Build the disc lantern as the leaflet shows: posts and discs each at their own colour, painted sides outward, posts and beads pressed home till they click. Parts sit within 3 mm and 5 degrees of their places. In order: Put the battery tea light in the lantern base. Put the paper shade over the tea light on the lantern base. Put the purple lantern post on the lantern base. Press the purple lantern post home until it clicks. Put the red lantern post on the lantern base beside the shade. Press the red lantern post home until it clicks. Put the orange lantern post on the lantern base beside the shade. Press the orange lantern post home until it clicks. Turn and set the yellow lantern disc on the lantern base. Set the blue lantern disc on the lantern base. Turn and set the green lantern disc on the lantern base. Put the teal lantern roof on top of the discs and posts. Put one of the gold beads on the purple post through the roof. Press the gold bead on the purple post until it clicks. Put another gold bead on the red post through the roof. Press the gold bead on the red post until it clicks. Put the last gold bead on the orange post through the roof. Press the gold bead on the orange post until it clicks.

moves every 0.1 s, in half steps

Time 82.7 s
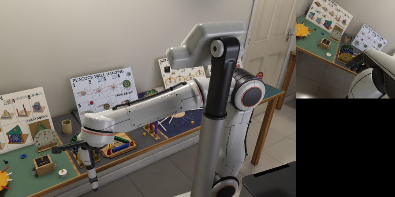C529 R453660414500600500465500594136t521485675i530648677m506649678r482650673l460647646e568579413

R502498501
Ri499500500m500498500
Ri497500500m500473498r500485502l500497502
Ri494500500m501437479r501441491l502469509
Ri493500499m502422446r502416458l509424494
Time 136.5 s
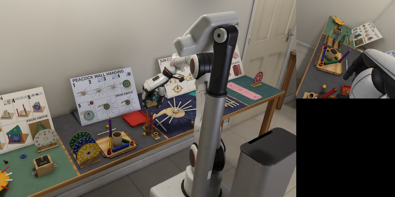C529 R508683562495600498403495476026t521533677i522599678m509562605r486557594l470555585e556587479

hold
R501502498
R499520494
R497540493
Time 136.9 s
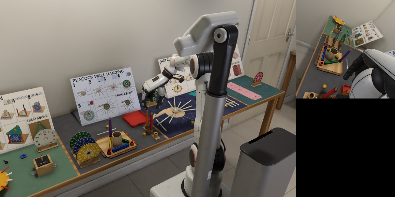C529 R508685562495600498403495476026t521533677i522599678m509562605r486557594l470555585e556587480

R496548495
R498548496502502501500
R499542497
R501534498
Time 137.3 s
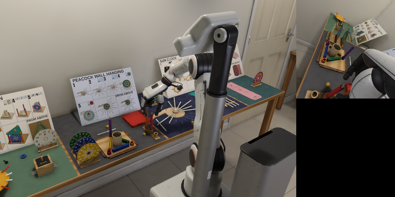C529 R507695562495600499403495477026t521533677i522599678m509562605r486557594l470555585e555589482

R501520498
hold
hold
R501498498500500500500
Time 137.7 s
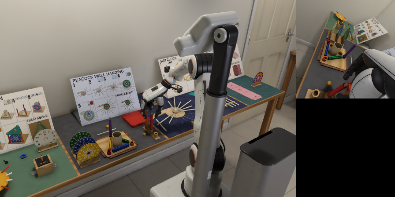C529 R507698562495600499403495477026t521533677i522599678m509562605r486557594l470555585e555589483

Rt500503500i499497500
Rt500505500i499495500
Rt500505500i499494500
Rt500505500i500494500
Rt500504500i500493500
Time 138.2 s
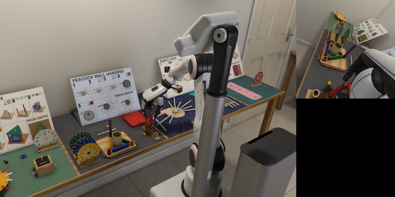C529 R507698562495600499403495477018t521539677i521593678m509561605r486557594l470555585e555590483

Rt500504500i501493500
Rt500504500i501493500
Rt500504500i501493500
Rt500504500i501493500
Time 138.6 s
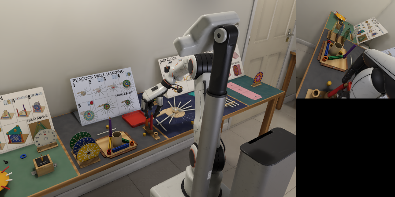C529 R507698562495600499403495477008t521544677i523585679m508561605r486557594l470555585e555590483

Rt500504500i501493500
Rt500505500i501493500
Rt500505500i500493500
Rt500503499i500496498
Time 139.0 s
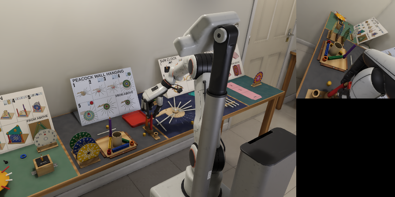C529 R507698562495600499403495477002t521547677i523579680m508561605r486557594l470555585e555590483

Rt500508497i501491496m500500498r500500497l500500498
Rt501514495i502486494m501500495r500500496l501501496
Rt502515495i503485494r500500496
Rt502515496i503485495m500500495r500500496l501501496
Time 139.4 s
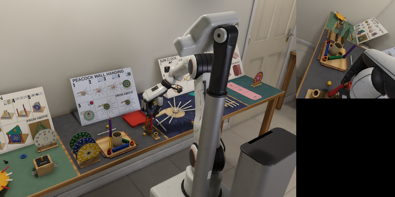C529 R507698562495600499403495477000t521548676i523577678m509562601r486557590l470556581e555590483

Rm500500496r500500496l501501497
Rm500500496r500500496l501501497
Rm500500496r499501496l500501497
Rm500500496r499501496l500501497
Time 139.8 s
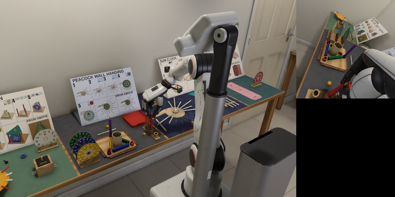C529 R507698562495600499403495477000t521548676i524577679m509562596r486557586l470557577e555590483

R499494497m500500496r499501496l500501497
R499472497m500500496r500501496l500501497
R501448498
R499422497m500501497r500502498l500501498
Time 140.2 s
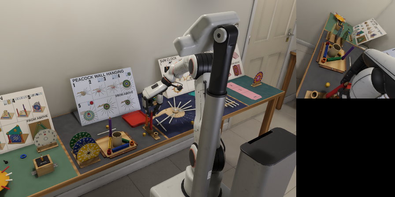C529 R507691562495600499403495477000t522548676i524577679m509562591r486558581l469559573e555587480

R495410494
R473420472
R447440450m500501499r499502499
R432462437
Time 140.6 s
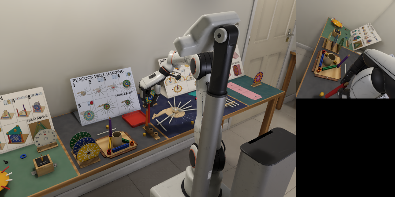C529 R501676556495600499403495477001t522548676i524577679m509563589r486560580l469560572e555584472

R425476432
R425486432
R425488429
R426488430
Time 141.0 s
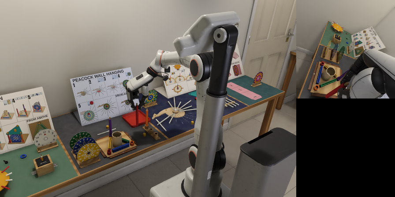C529 R485673541496600499403496477001t521548676i524577679m509564589r485561579l469560572e553581462

R425486429
R424488431
R425490432
R425490432
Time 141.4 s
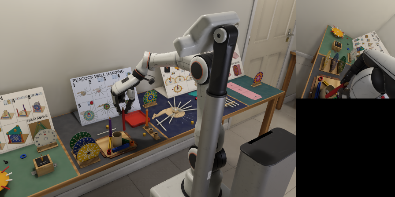C529 R468670526497600499403497477001t521548676i524577679m509564589r485561579l469560572e553580454

R426496430
R430514435
R437534443
R460564463
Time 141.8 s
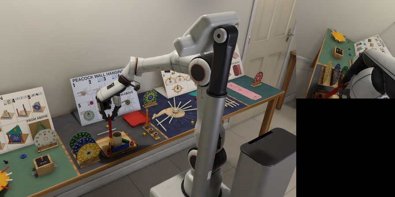C529 R452674512497600499403497477001t521548676i524577679m509564589r485561579l469560572e551580452

R486580485
R501574498
R504554501
R503528502
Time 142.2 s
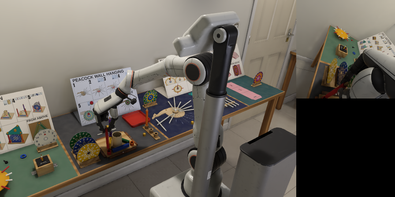C529 R450689510496600499403496477001t521548676i524577679m509564589r485561579l469560572e547581456

hold
hold
hold
hold
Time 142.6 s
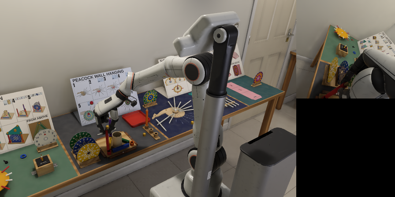C529 R450690510496600499403495477001t522548676i524577679m509564589r485561579l469560572e547581456

hold
R509504501501500503500
R514508500501500506500t503514496
R512506501
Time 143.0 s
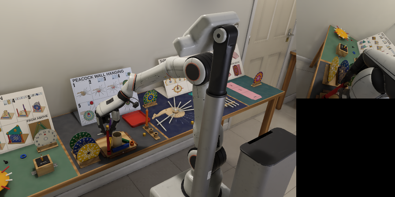C529 R452691511493600499403493477001t522548676i524577679m509564589r485561579l469560572e548581456

hold
hold
hold
hold
R504502501
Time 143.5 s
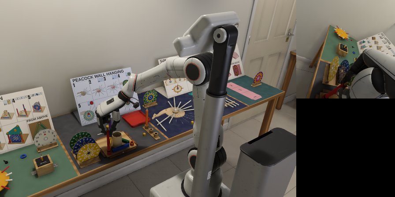C529 R452691511493600499403493477001t522548676i524577679m509564589r485561579l469560572e548581456

R506506502
R504510501
R502510501
R500508500
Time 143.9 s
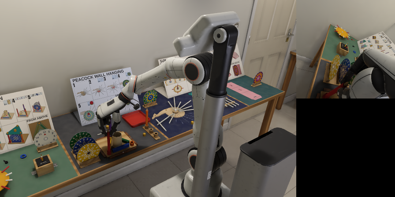C529 R452694511493600499403493477001t522548676i524577679m509564589r485561579l469560572e547581457

R503506499
R504508498
R503508499
R500508500
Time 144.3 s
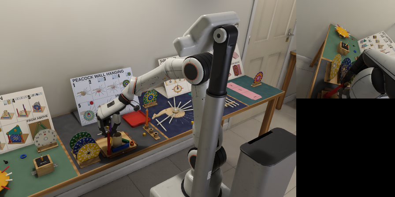C529 R452695511493600499403493477001t522548676i524577679m509564589r485561579l469560572e547581457

R501508498
R503508499
R503508499
hold
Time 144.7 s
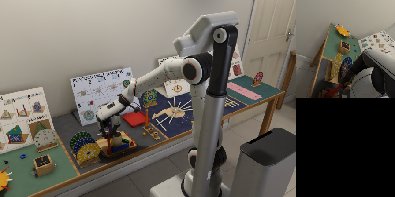C529 R452697511493600499403493477001t522548676i524577679m509564589r485561579l469560572e546581458

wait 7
R501498498t501507498i501492497
Rt500501500i500499500
Rt500499500i500501500
Rt500498500i500502500
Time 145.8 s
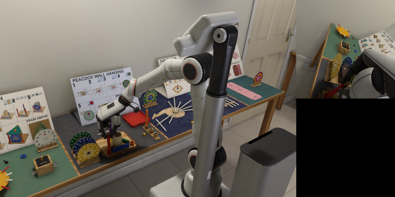C529 R452697511493600499403493477003t522547677i524579679m509564589r485561579l469560572e546581458

Rt500498500i500502500
Rt501497500i500503500
Rt500494500i498510500m500499506r500498505l501497503
Rt499496500i498509499l500498504
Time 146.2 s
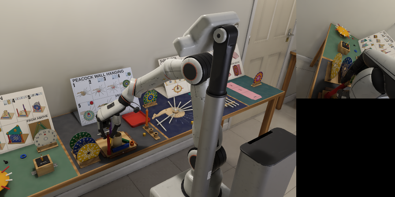C529 R452697511493600499403493477009t522543677i524583679m509563590r485560580l469559573e546581458

Rt499499500m500499511r500497510l501497508
Rt499503500m500499508r500500506l500499505
R502492501t500503500m500501506r500500505
R502480501m500500503r500500503l501500502
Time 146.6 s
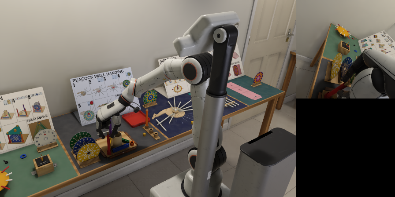C529 R452697511493600499403493477011t521543677i522590678m509562601r486559589l469556580e546581458

R501472498m500500503r500500503l501500502
R499474497m499500503l501500502
R499482497m499500503r500499502l500500503
hold
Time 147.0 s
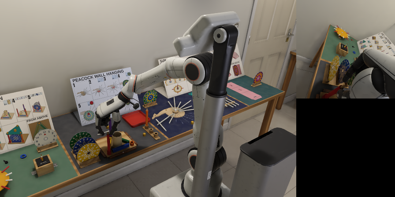C529 R452692511493600499403493477011t521544677i522590678m509562604r486558592l469556583e548581456

Rl501500502
Rr500500501l501499501
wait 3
R502498501
Ri500499500
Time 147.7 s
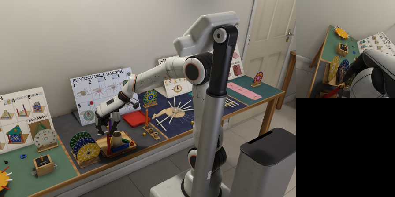C529 R451692511493600499403493477011t521544677i522590678m509562605r486557594l470555585e547581456

hold
R503498499
hold
Rt500503500i501498500
Rt500505500i501496500
hold
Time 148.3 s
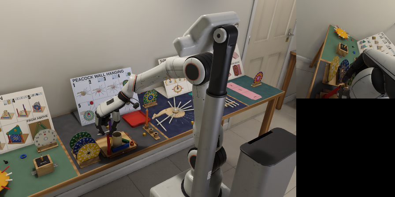C529 R452692511493600499403493477006t522547677i523586678m508562605r486557594l470555585e547581456

Rt500505500i500496500
Rt500504500i500496500
Rt500504500i500496500
Rt499504500i499496500
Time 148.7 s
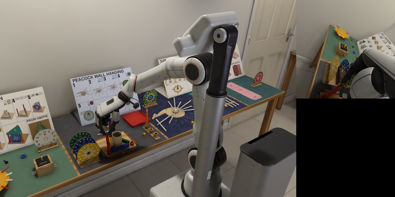C529 R452692511493600499403493477000t522552677i523582678m508562605r486557594l470555585e547581456

Rt500504500i500496500
Rt500501499i500499499
Rt501506498i501494498m500500498r500500498l500501498
Rm501500496r500500496l501501496
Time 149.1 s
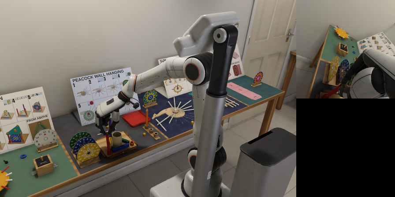C529 R452692511493600499403493477000t521554676i523580678m508562604r486557593l469556584e547581456

Rm501500495r500500496
Rm500500495r500500496l501501496
Rt501506498i501494498m500500496r500501496l500501497
Rt501507498i501493498m500500496r500500496l500501497
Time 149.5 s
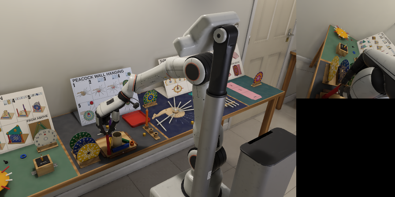C529 R452692511493600499403493477000t522554676i523580678m509562598r486558588l470557579e547581456

Rt501508497i501492497m500500496r500501496l500501497
R503504499t501509497i501491497m500500496r500501496l500501497
R503510499t501510497i501490497m500500496l500501497
R503514499t501511497m500500496r500501497l500501497
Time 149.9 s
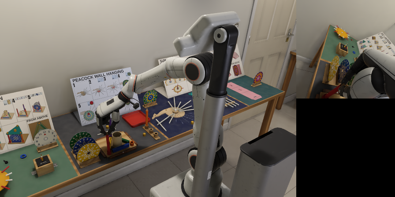C529 R452692511493600499403493477000t521555676i523579678m509563594r486558583l469558575e547581456

R503518499
R504520498t501506499i501494498m500501498r499502498
Rt501504499i501496498m500500501r499501501l501499501
Rm500500503r500500502l501499502
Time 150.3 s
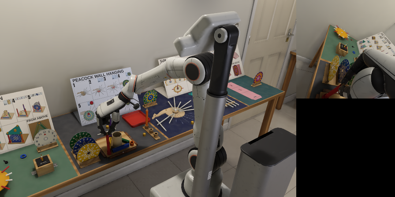C529 R452692511493600500403493477000t521555676i523580678m509563592r485560582l469558574e547581456

hold
R501516498i500496499l501499502
R501510498t500501500i500498500m500500499r500500499l500500499
R501504498t500499500i500501500m500500498
R501498498t500498500
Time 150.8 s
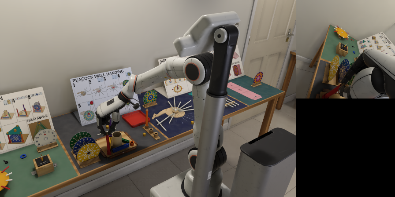C529 R452692511493600499403493477000t521554676i523581678m509563593r486559583l469558575e547581456

R501492498t500498500i500502500
Rt500498500
hold
hold
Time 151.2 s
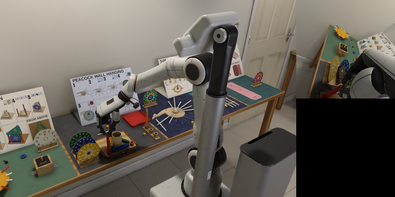C529 R452691511493600499403493477000t521551676i523582678m509563593r486559583l469558575e548581456

hold
R505472503t500498500i499503500
R510444510500502500500t501489500i499509500m500500503r500499503l500499502
R526434530500506500500t501484500i499515500m499501506
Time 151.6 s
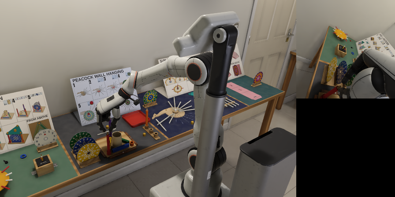C529 R452686512493600500403493478005t521548676i522585678m509563593r486559583l469558575e550580454

R544444549498508499500t500486500i499514500m499501506r500499509l501498507
R558462568498506499500m500499509r500499507l501499506
R565484576499506497500m500498506r500499506l501499505
R567498579499506497500m500498505r500500503l501500503
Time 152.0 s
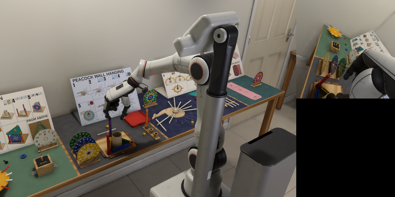C529 R463677525493600499402493483025t521535676i522599678m509562603r486557592l469556582e552580455

R567504579499506497500m500500502
R567506579499506497500l500500502
R567506579501506498500l500500501
R567506579501504498500
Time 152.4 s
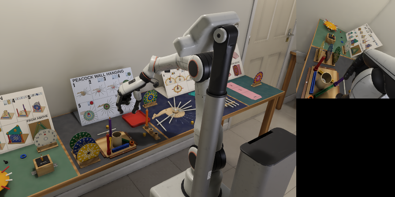C529 R477678543493600499401493487025t521534676i522599678m509562605r486557593l470556584e552582463

R567506579499504497500
R565506578501506496500
R565504578502506497500
R565504576501506498500
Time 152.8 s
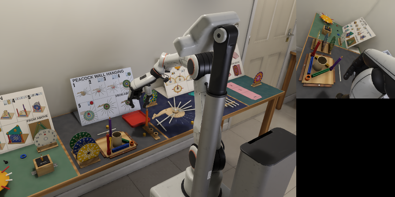C529 R491679560494600499401494491025t521534676i522599678m509562605r486557593l470556584e553585473

R562506572501506498500
R544516552
R526522530501502498500
R511516512
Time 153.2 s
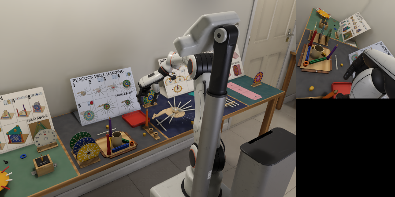C529 R501683572494600499400494494025t521534676i522599678m509562605r486557593l470556584e554589483

hold
R501498496
hold
R499502497
